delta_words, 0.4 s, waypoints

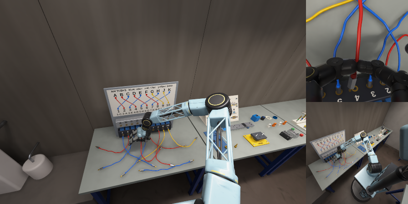R -106 881 654, -26 97 4, -95 -25 -17, 0, tips 0 -11 157, 30 94 176, 0 7 159, -30 94 176. Base. Head -9 36. Camera 1004, 0 58 81, 100 0 0

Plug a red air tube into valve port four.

R left 24 down 51 away 47 tipaway 1 ccw 4 tipleft 1t500515490m500475482r500500500 B500500500 E499500
